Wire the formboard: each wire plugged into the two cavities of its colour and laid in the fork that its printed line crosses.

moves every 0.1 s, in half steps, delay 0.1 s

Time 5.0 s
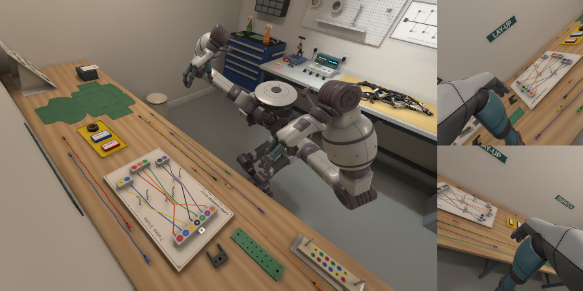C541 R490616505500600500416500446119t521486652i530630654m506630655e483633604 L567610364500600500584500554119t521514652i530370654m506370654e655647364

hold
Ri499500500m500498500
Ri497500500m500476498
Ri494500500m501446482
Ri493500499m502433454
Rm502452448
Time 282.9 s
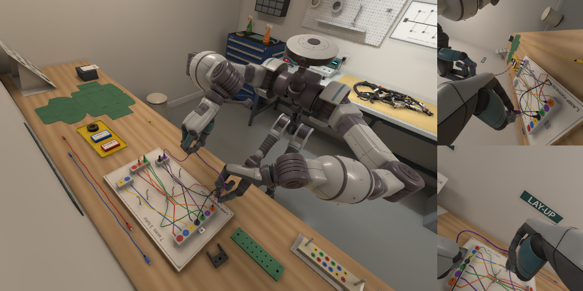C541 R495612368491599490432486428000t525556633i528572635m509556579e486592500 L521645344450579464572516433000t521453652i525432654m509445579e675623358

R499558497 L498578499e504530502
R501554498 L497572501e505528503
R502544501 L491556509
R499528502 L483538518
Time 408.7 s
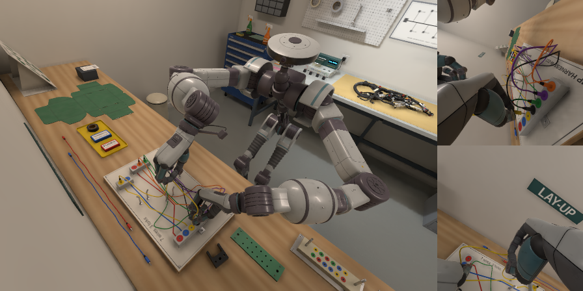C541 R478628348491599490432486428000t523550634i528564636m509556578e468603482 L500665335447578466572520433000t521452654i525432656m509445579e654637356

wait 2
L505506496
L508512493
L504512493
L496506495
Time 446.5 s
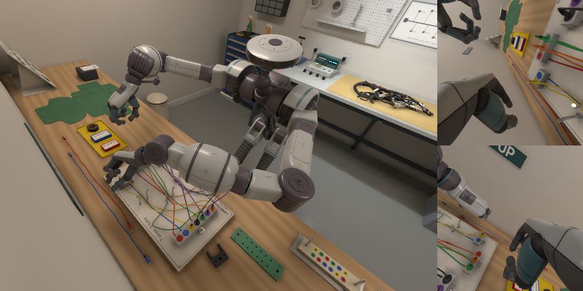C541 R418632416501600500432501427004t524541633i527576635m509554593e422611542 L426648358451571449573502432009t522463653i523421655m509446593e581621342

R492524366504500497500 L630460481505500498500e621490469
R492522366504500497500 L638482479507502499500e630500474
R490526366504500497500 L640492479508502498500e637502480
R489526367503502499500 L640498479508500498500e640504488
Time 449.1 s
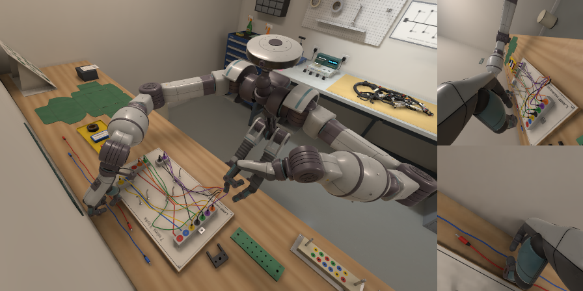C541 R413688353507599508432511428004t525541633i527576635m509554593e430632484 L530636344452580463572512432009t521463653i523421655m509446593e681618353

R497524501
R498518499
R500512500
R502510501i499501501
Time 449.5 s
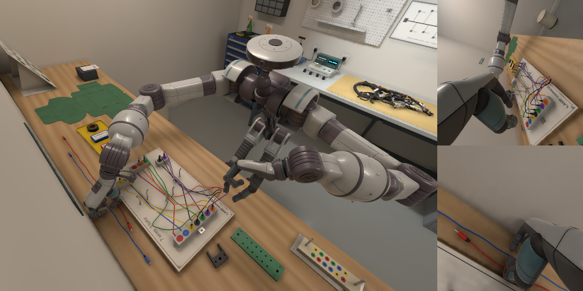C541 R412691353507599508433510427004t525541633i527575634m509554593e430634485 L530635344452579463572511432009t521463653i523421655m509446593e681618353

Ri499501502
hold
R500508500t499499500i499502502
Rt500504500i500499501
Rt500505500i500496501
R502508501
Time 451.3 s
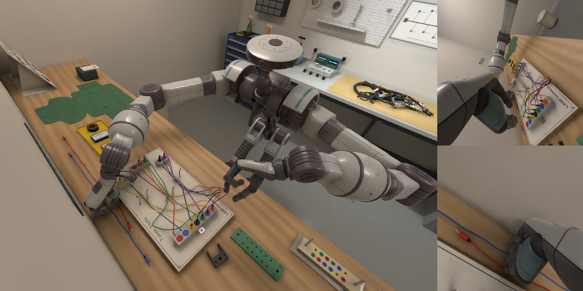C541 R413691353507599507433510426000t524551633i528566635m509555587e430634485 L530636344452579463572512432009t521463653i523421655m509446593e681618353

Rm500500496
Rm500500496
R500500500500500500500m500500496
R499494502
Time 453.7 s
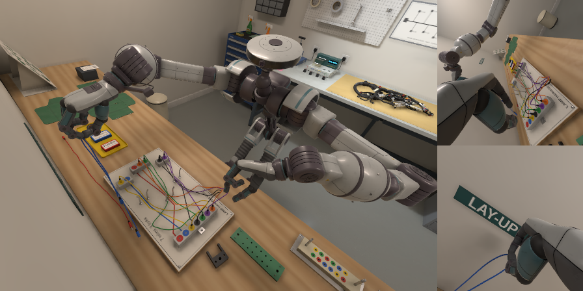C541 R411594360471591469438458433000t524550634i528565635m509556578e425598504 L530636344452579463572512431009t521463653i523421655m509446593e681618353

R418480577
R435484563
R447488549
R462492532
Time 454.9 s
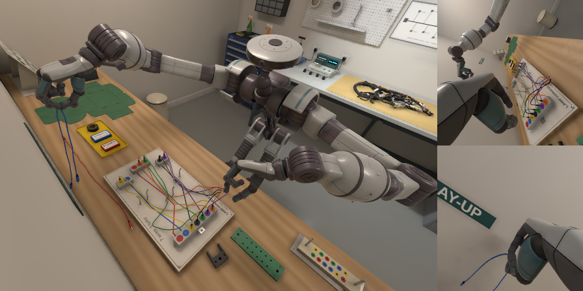C541 R391589378472591469438458433000t524550634i528565635m509556578e423599519 L530636344452580463572512432009t521463653i523421655m509446593e681618353

hold
R502490501 L491500504
R502476501499500502500 L478500511
R500454500 L459498521
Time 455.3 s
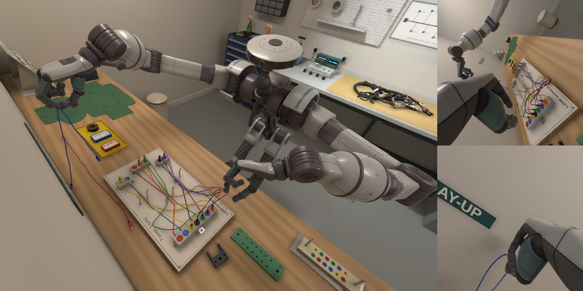C541 R391588378471591469439458433000t524550634i528565635m509556578e423598518 L529636345452580463572512432009t521463653i523421655m509446593e679618352

R500436500 L442498532
R503412499 L417498544
R508398502 L401498554e397500454
R517396502 L389498559e381494455
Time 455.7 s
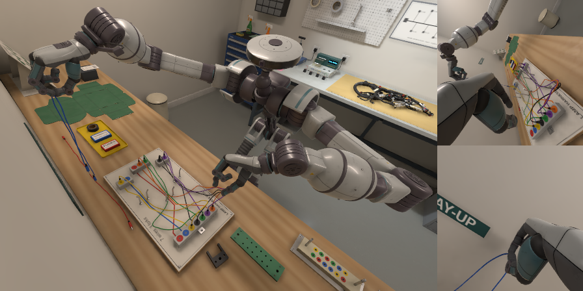C541 R392573378471591469439458433000t524550634i528565635m509556578e425590514 L515635352452580463572512432009t521463653i523421655m509446593e663619344

R524406506 L386496561499498502500e377494459
R534422504 L384496565e371494465
R540440506 L384496565
R546458507 L382496564
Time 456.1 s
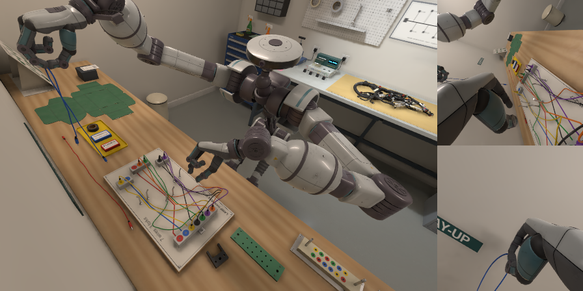C541 R398555379471591469439458433000t524550634i528565635m509556578e428581509 L491635365452580463573512432009t521463653i523421655m509446593e636618337

R550476508 L383498562e363496488
R552490509 L382498564e363490497
R552496509 L383496562e366490505
R552500509 L385498563e365492514
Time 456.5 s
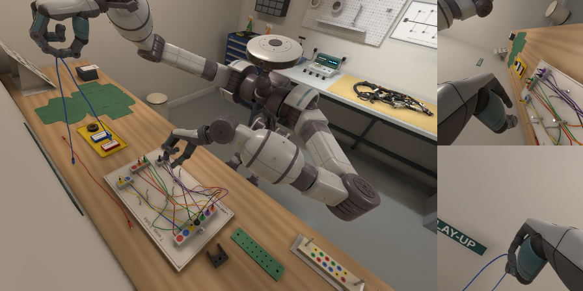C541 R408550381471590469439457433000t524550634i528565635m509556578e429579510 L467634378452580463573512432009t521463653i523421655m509446593e608616336

R550500508 L388496561e377492518
R548500508 L399498553e385494525
R546500507 L412498546e403496525
R540498506 L431498536e424496523
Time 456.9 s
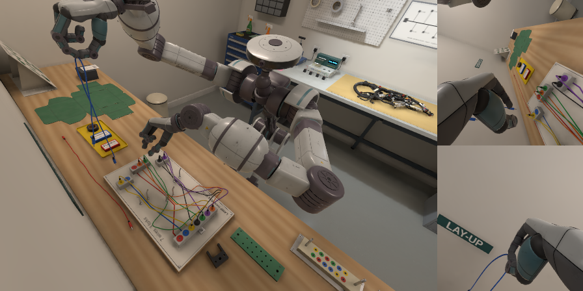C541 R418551383471590469439457433000t524550634i528565635m509556578e429577511 L445633390453580463573512432009t521463653i523421655m509446593e584615341

R532500504 L449498527e448496517
R523498503 L464498517
R515500501 L476500512
L488502505
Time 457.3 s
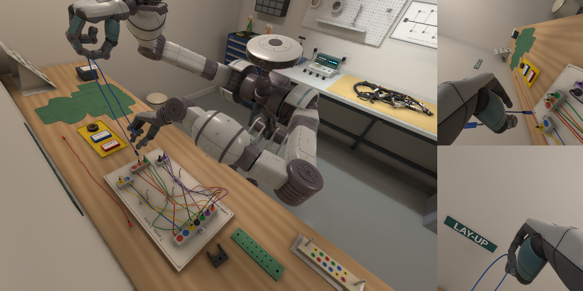C541 R424550383471590469439457433000t524550634i528565635m509556578e429577511 L435633395452580463573512432009t521463653i523421655m509446593e575614344

R503500499
hold
hold
L500500500500498500500
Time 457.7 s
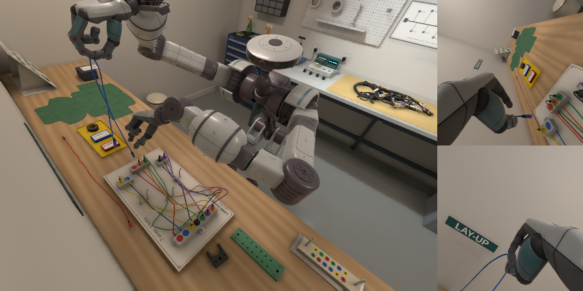C541 R425550383471591469439458433000t524550634i528565635m509556578e429577511 L434633396452579463573512432009t521463653i523421655m509446593e575614344

hold
hold
hold
hold
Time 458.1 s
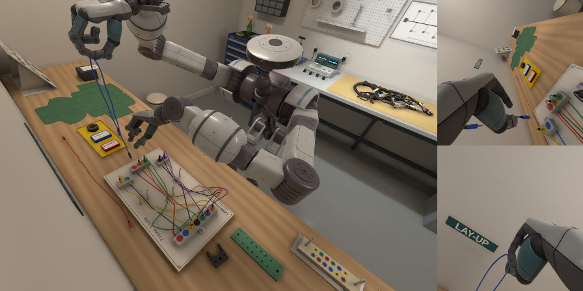C541 R425550383471591469439458433000t524550634i528565635m509556578e429577511 L434633396452579462573512433009t521463653i523421655m509446593e574614344

R500500500
hold
hold
hold
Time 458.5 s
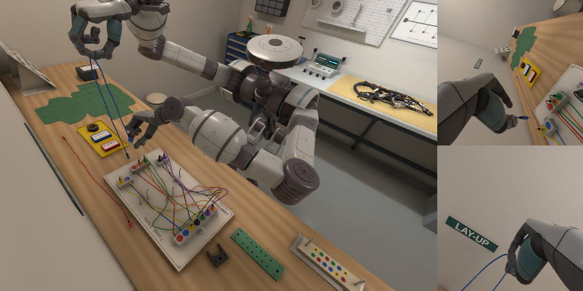C541 R425550383471591469439458433000t524550634i528565635m509556578e429577511 L434633396452579462573512433009t521463653i523421655m509446593e574614344

hold
hold
hold
hold
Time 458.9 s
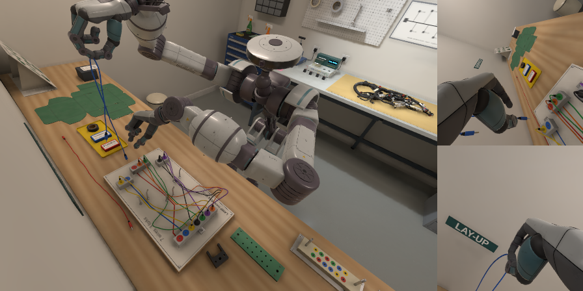C541 R425551383471591469439458433000t524550634i528565635m509556578e429577511 L434633396452579462573512433009t521463653i523421655m509446593e574614344

hold
hold
hold
hold
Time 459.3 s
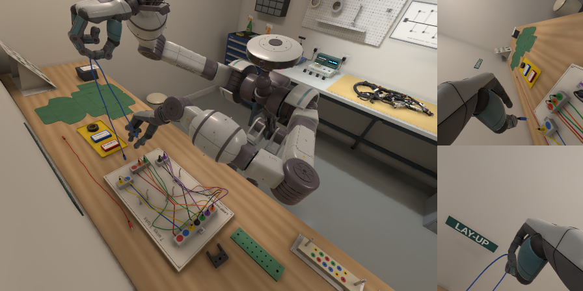C541 R425551383471591469439458433000t524550634i528565635m509556578e429577511 L434633396452579462573512433009t521463653i523421655m509446593e574614344

hold
hold
hold
hold
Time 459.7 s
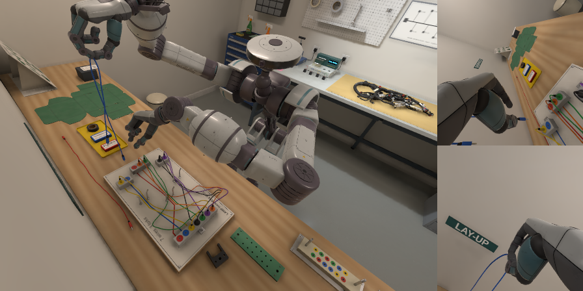C541 R425551383471591469439458433000t524550634i528565635m509556578e429577511 L434633396452579462573512433009t521463653i523421655m509446593e574614344

hold
hold
hold
hold
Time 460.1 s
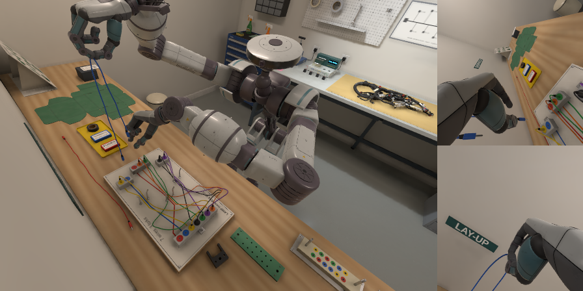C541 R425550383471591469439458433000t524550634i528565635m509556578e429577511 L434633396452579462573512433009t521463653i523421655m509446593e574614344

hold
L494510499
L487524495
L471544487
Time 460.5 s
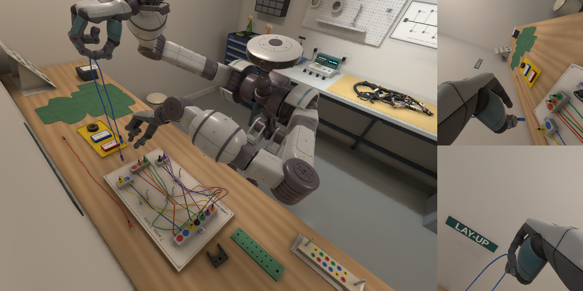C541 R425550383471591469439457433000t524550634i528565635m509556578e429577511 L433634395452579462573512433009t521463653i523421655m509446593e574615345

L458556477
L459550471
L467532473e488514505
L478512477e491502504
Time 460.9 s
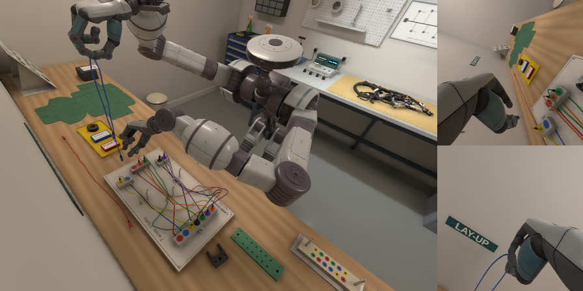C541 R425551383471591469439458433000t524550634i528565635m509556578e429577511 L425644391453580462573512433009t521463653i523421655m509446593e570621346

L486502484e497500501
Re502494501 L491498491
L493500492t500498500i500501500
L494498494t500494500i500504500
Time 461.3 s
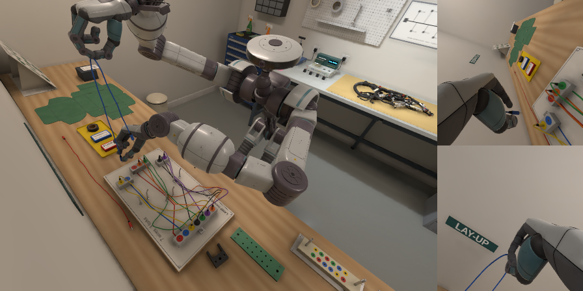C541 R425550383471591469439457433000t524550634i528565635m509556578e430576511 L423645388452579462573512433009t521463653i523421655m509446593e569620347

L497502496
L498500499t500499500i500502500
Lt500496499i501504499m500500499
Lt500499500i500501500m499500500
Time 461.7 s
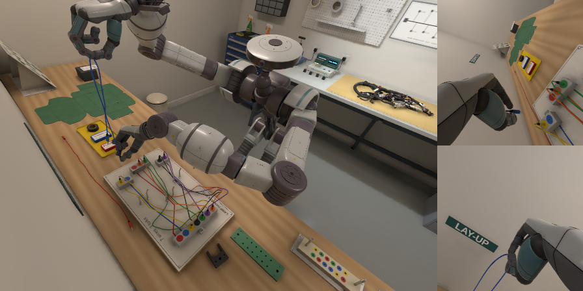C541 R425551383471591469439457433000t524550634i528565635m509556578e429576511 L422645387452579462573512433003t522458653i524424655m509446593e569620347

L500500500t500495500i501504500
Li500503501
Lt499495500i500504500
Lt499495500i500505500
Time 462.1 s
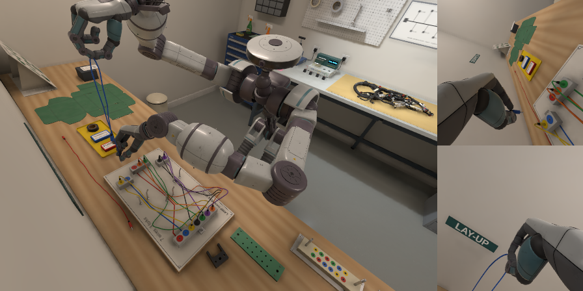C541 R425550383471591469439457433000t524550634i528565635m509556578e429576511 L422645387452579462573512433000t522454653i524428655m508446593e569620347

Lt500499500
Lt501495498i501507498m501500499
Lt502489495i502512495m501501496
Lt502484494i502514494
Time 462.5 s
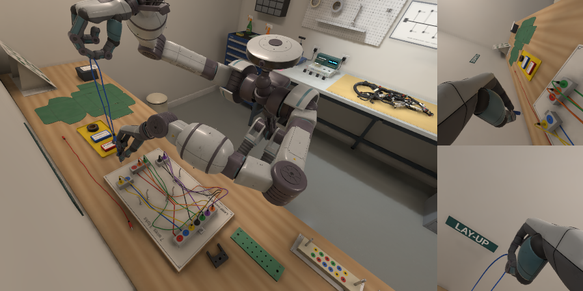C541 R425550383471591469439458433000t524550634i528565635m509556578e429576511 L422645387452579462573512433000t521453653i524431655m508446592e569620347

Lt502483495i503516495m500500496
Lm500500496
Lm500500496
Lt502488496i501511496m500500496
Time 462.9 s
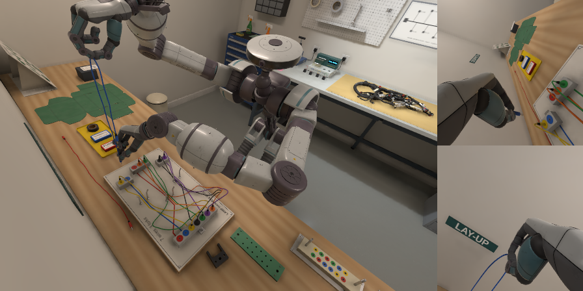C541 R425550383471591469439458433000t524550634i528565635m509556578e429576511 L422645387452579462573512433000t521451653i525433655m509446587e569620347

Lt501493498i500506498m500500496
Li500504498m500500496
Lt502494498i501506498m500499497
Lt502492498i501508498
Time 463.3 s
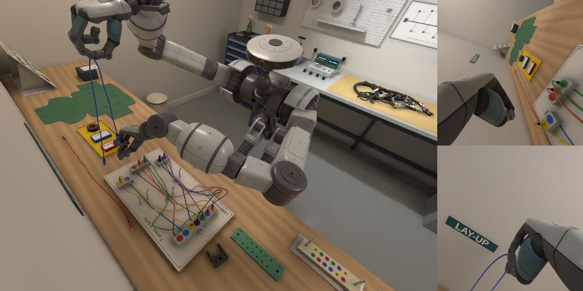C541 R425550383471591469439458433000t524550634i528565635m509556578e429576511 L422645387452579462573512433000t520449653i525434654m509446582e569620347

Lt503491497i502509497m500498499
Lt503490497i502510496m500499500
Lm500499499
Lt502498499i500501499m500499498
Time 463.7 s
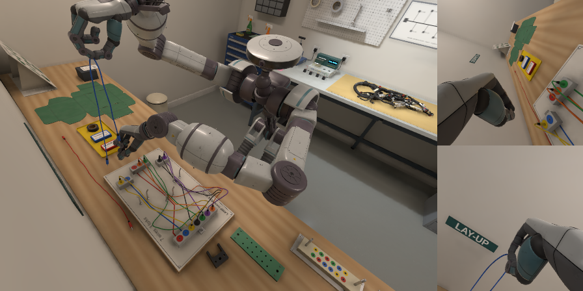C541 R425550383471591469439458433000t524550634i528565635m509556578e429576511 L422645387452579462573512433000t520449653i526435654m509445581e569620347

Lt502499499m500500499
L502500501t502504500i500496501m500501504
L503500504t502511501i499490501m500502509
L503500504t501514501i498486501m500500508
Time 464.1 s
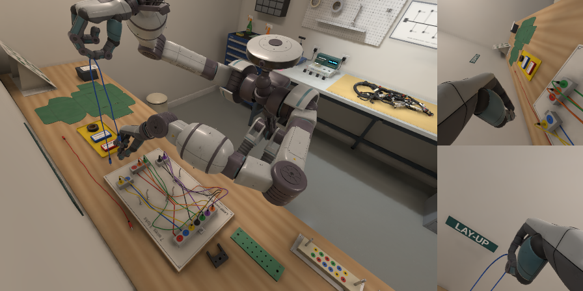C541 R425550383471591469439458433000t524550634i528565635m509556578e429576511 L422645387452579462573512433000t520451652i525432655m509445582e569620347

L503500504m500500508
L504500502i499495500m500500506
L508496506m500500503
L515486515499500502500m500500502
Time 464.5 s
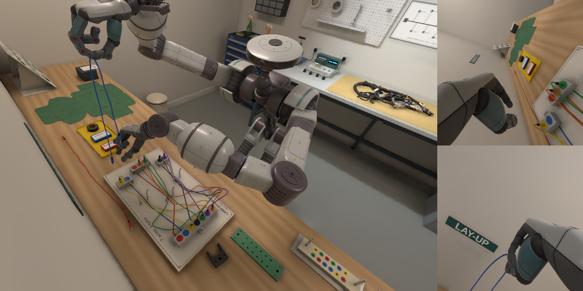C541 R425550383471591469439458433000t524550634i528565635m509556578e429576511 L423645388452579462573512433011t521464653i524420655m509446592e569620346

L526470528495500504500
L540452544494500506500
L545444551494500506500t500499500
L536456542495498504500
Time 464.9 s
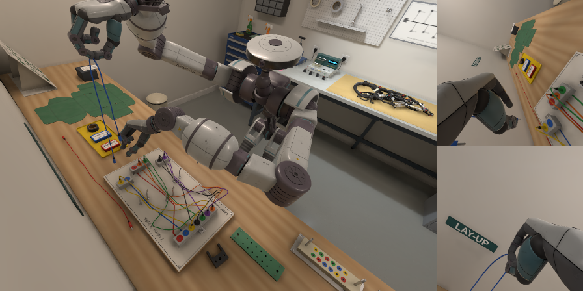C541 R425551383471591469439458433000t524550634i528565635m509556578e429576511 L429638394450577460573513433011t521464653i524420655m509446593e572617345

L523474526496498503500e505476498
L509490509e503486499
hold
hold
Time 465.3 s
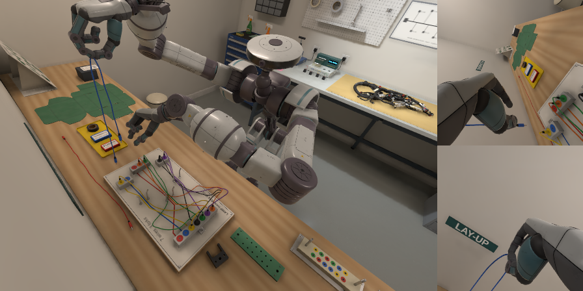C541 R425550384471591469439457433000t524550634i528565635m509556578e429576511 L433633399449575458573512433010t521463653i524420655m509446593e573615345

L500500500
hold
hold
L500500500
